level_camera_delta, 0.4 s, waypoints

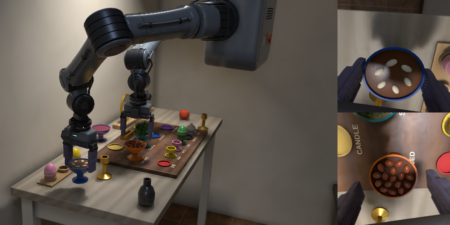R -88 518 1362, 0 100 0, 98 0 -18, 94. L -249 543 1124, 0 100 0, -90 0 43, 83. Base. Camera 634, 2 30 95, 100 -7 0

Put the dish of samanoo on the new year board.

R530450570500500500490 L530440570500500500495 B500500500
